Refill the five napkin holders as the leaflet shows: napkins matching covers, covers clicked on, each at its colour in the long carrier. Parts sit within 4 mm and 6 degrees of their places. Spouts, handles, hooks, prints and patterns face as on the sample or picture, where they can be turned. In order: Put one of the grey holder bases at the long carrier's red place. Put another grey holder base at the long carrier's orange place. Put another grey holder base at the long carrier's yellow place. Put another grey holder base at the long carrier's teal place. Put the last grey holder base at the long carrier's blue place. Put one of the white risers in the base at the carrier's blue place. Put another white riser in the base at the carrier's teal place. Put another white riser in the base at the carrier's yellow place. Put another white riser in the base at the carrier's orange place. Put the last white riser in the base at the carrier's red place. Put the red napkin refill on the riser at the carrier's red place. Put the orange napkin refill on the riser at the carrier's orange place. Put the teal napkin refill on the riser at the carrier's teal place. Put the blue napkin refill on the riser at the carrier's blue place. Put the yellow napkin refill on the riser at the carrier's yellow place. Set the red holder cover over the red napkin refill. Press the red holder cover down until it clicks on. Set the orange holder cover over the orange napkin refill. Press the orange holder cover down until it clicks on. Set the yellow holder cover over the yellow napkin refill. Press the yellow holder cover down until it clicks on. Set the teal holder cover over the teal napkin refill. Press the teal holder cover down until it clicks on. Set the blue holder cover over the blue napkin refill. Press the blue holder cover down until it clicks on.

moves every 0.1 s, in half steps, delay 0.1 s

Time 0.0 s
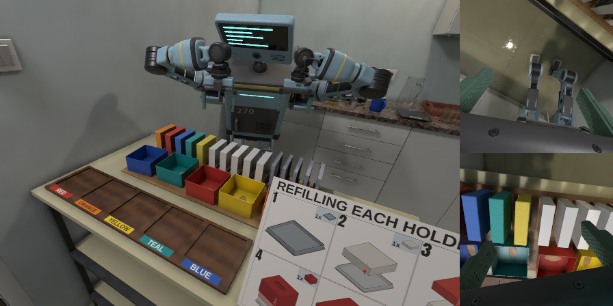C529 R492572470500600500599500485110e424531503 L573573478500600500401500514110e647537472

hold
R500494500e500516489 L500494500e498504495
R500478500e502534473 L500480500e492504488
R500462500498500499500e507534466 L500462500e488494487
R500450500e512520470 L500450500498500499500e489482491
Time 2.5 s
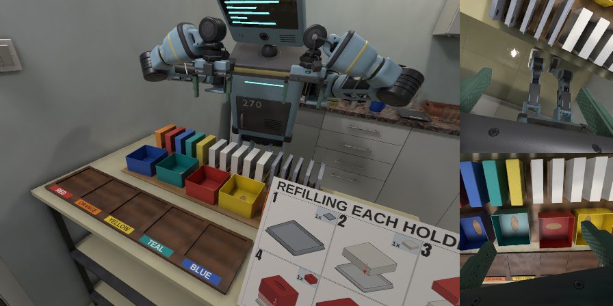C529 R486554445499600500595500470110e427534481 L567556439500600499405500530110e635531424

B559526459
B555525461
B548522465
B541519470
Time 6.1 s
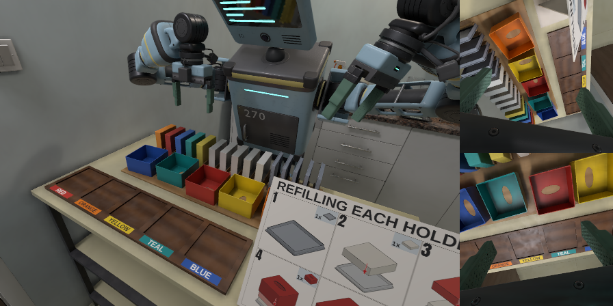C529 R474554417499600500588501453110e422534462 L560537355469594511420480443110e638526373

L510492448510464508500
L508492447510464508500e507496505
L509492445508462507500
L511490446508462507500
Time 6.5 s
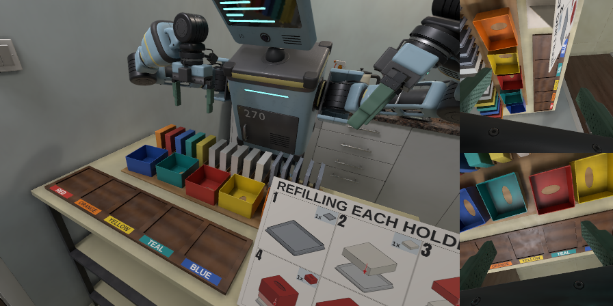C529 R474554417499600500588501453110e422534462 L562535344460591508440480422110e640526373

L511490446510462508500
L509492445510464508500
L509492445510464508500
L508490447510462508500
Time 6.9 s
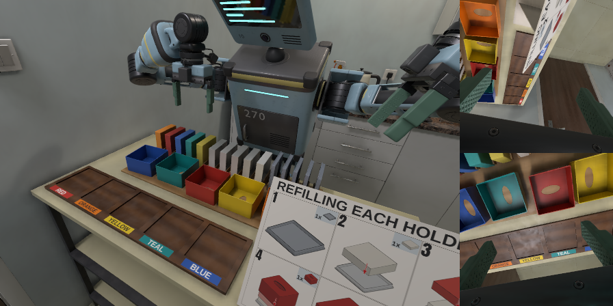C529 R474554417499600500588501453110e422534462 L565533332454589502465484408110e640526373

L510488448510462508500
L511486452508466507500
L508488460506472507500
L505492472505482504500
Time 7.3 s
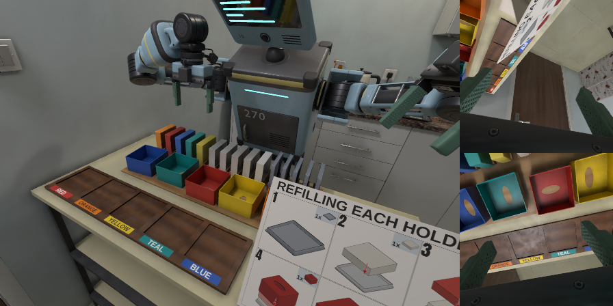C529 R474554417499600500588501453110e422534462 L567531321449586495492489401110e638525373

L502496486502492501500
L500498496500496500500
hold
L502500501
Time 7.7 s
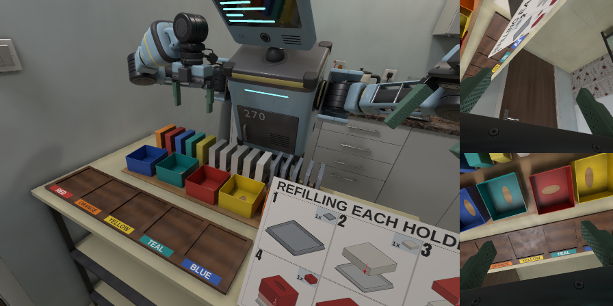C529 R474554417499600500588501453110e422534462 L567530318448585493499490400110e637525372

hold
hold
L501504509500506500500
L503510520500514500500
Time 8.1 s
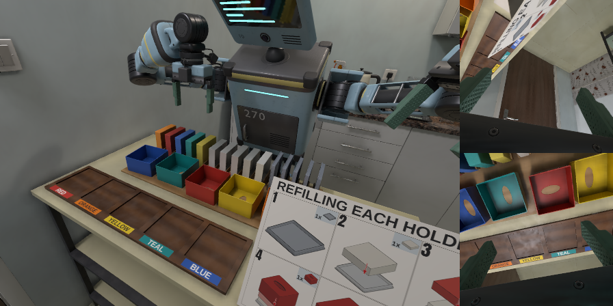C529 R474554417499600500588501453110e422534462 L567530319448585493498490400110e637525373

L506520539502524501500e521510506
L506528554504532500460
L510534562504536500460
L509536564504538500460
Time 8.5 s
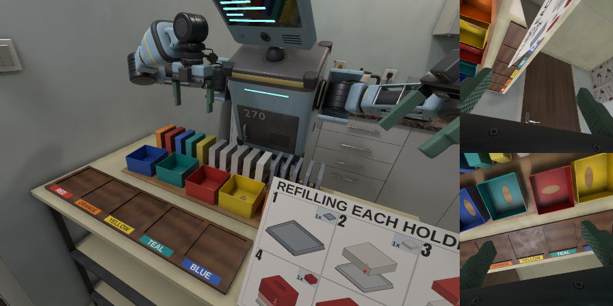C529 R474554417499600500588501453110e422534462 L569535328448585504479492403102e641527374

L510534567504540500460
L510534567504540500460
L510536567504540500460
L511536565504540500471
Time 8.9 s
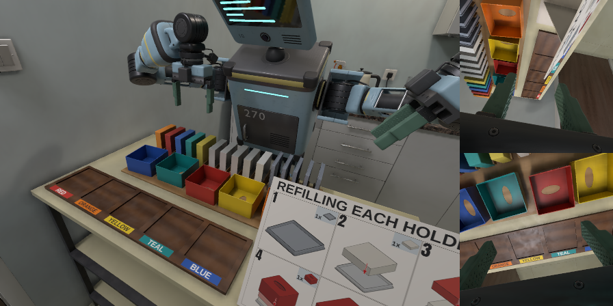C529 R474554417500600500588501453110e422534462 L571542342452585522452495412044e646532375

L511534565504540500500e516514509
L512534565504540500500e519510512
L512536565504540500500
L513538564504538500500
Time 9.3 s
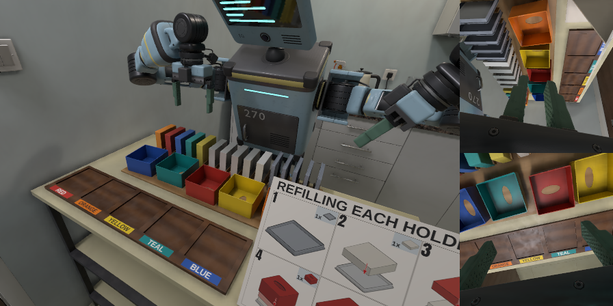C529 R474554417500600500588501453110e422534462 L573550357461584537428497431022e650536377

L511544563504538500500
L511548563504540500500
L513552564504540500500
L514552562504538500500
